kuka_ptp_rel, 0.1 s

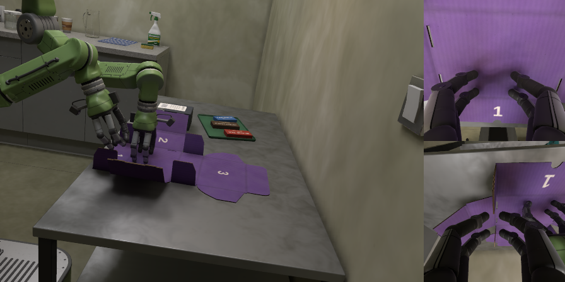R joints -20 -29 37 113 131 117 69, 440 -109 101, 47 -1 -88, 2 100 0, 16, tips 18 -16 147, 18 16 147, -18 16 147, -18 -16 147. L joints -23 -5 55 49 137 123 -111, 488 26 17, 0 1 -100, -2 -100 -1, 56, tips 18 36 147, 18 -37 146, -18 -37 147, -18 35 146. Torso joints 717. Base. Camera 693 -1094 496, 1 94 -34, 99 5 15

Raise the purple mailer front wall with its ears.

R: GRIP(16.5)
L: GRIP(57.9)
L: SET_thumb({thumb_x -0.1, thumb_y 1.4, thumb_z -0.1})
L: SET_ring({ring_x 0.0, ring_y 1.2, ring_z 0.3})
